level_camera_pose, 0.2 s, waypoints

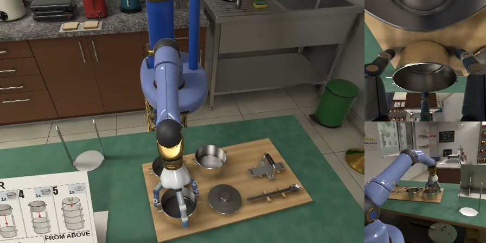R -12 758 448, 10 94 -33, 95 -19 -23, 134, tips 0 -75 147, 65 37 147, -65 37 147. Base. Camera 800, 0 67 74, 100 0 0
R497690362510594467595481477134t500500500i500500500m500500500 B500500500

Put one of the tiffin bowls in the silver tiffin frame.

R497689362510594467595481477117t500512500i491495500m509495500
